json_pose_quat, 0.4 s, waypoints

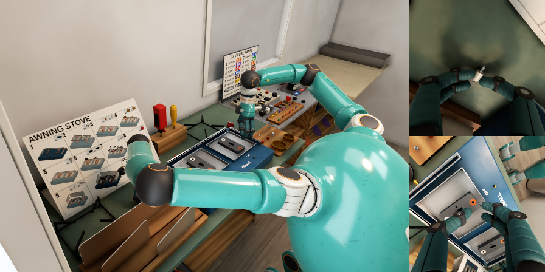R 449 -26 152, -8 4 -100, -91 39 9, 16, tips 0 -17 146, 12 16 146, -12 15 147. L 522 414 8, 0 0 -100, 70 -71 0, 9, tips 0 12 129, 12 -11 131, -12 -18 132. Base. Camera -137 725 752, 62 -56 -55, -64 -76 5
{"right": {"position": [0.449, -0.026, 0.152], "rotation": [0.025, 0.549, -0.835, -0.039], "gripper": 0.016, "thumb": [0.000, -0.017, 0.146], "index": [0.012, 0.016, 0.146], "middle": [-0.012, 0.015, 0.147]}, "left": {"position": [0.522, 0.414, 0.008], "rotation": [0.002, 0.925, 0.379, 0.001], "gripper": 0.009, "thumb": [0.000, 0.012, 0.129], "index": [0.012, -0.011, 0.131], "middle": [-0.012, -0.018, 0.132]}, "base": [0.000, 0.000, 0.000]}

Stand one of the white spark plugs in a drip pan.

{"right": {"position": [0.449, -0.025, 0.152], "middle": [-0.012, 0.016, 0.146]}, "left": {"position": [0.522, 0.414, 0.023], "rotation": [0.002, 0.924, 0.383, 0.001], "gripper": 0.008, "thumb": [0.000, 0.010, 0.129], "index": [0.012, -0.008, 0.130], "middle": [-0.012, -0.021, 0.133]}}
